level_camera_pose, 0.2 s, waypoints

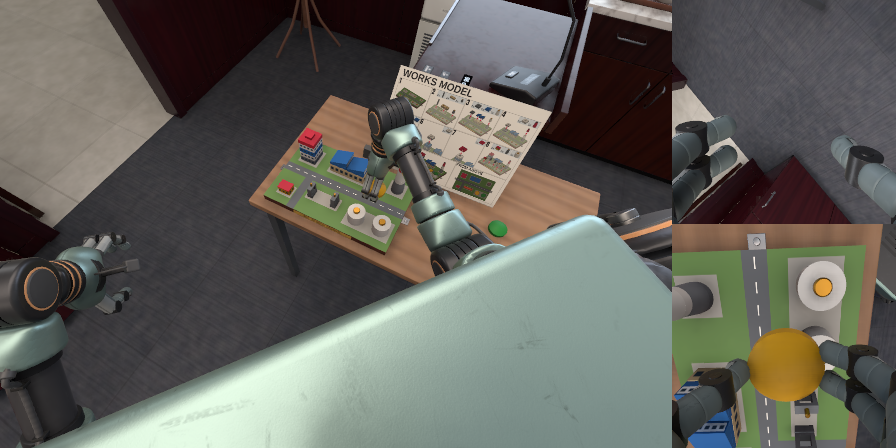R 108 669 466, 0 100 1, -45 1 -89, 46, tips 0 -32 145, 12 31 146, -12 32 146. L -389 524 183, -18 89 42, 19 45 -87, 66, tips 0 42 145, 12 -41 147, -12 -41 147. Base. Camera 830, 0 88 47, 100 0 0
R527667367500600501455501411046t500500500i500500500m500500500 L403631296482589542519545413066t500500500i500500500m500500500 B500500500

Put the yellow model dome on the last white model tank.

R527668367500600500455501411031t500513497i500489498m500490498 Lt500501500i500499500 B499500499
